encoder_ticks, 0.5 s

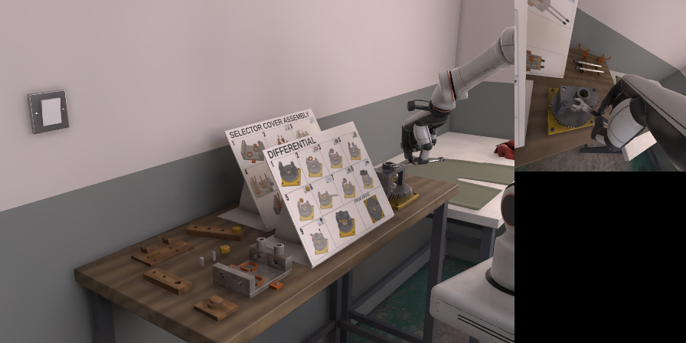R joints 27 -6 122 -3 33 -15, 538 -205 981, -1 2 -100, 92 -40 -1, 0, tips 24 51 155, 26 79 157, 9 63 91, -14 60 82, -31 59 74. Torso joints 441. Base. Camera -462 1140 1457, 77 -57 -29, -60 -80 -2
2352,1983,3430,2012,2419,1878,0,24,51,155,26,79,157,9,63,91,-14,60,82,-31,59,74,441,0,0,2048

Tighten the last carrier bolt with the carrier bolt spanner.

2344,1992,3453,2054,2374,1840,0,25,55,153,27,74,154,9,63,91,-15,60,81,-31,59,74,441,0,0,2048
